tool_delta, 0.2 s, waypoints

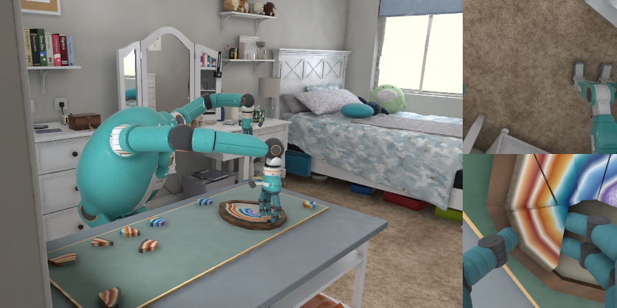R 145 538 1249, -1 100 -10, -35 9 93, 34, tips 0 -26 146, 12 27 147, -12 23 146. L 89 465 2005, 0 100 0, -25 0 -97, 126, tips 0 75 145, 12 -74 147, -12 -74 147. Base. Camera 575, 1 25 97, 100 -2 0

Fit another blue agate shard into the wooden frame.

R500500500500500500501t500499500i500502500m500502500 L500500500 B500500500
